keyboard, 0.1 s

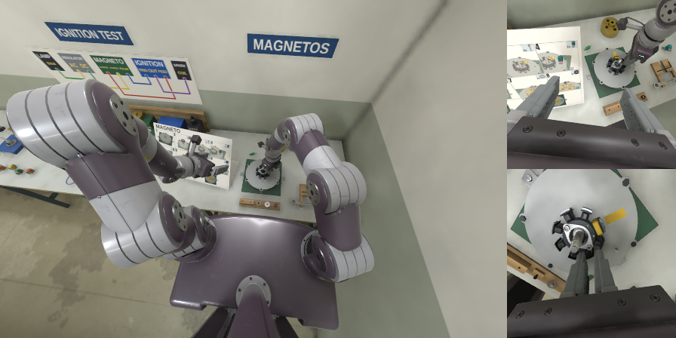R 87 789 444, -1 100 -2, 68 2 73, 14. L -153 573 360, 38 73 57, 83 0 -56, 94. Base. Camera 1687, 0 87 50, 100 0 0

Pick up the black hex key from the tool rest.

R> d18 r9 s6 k1 q3 j2 x1
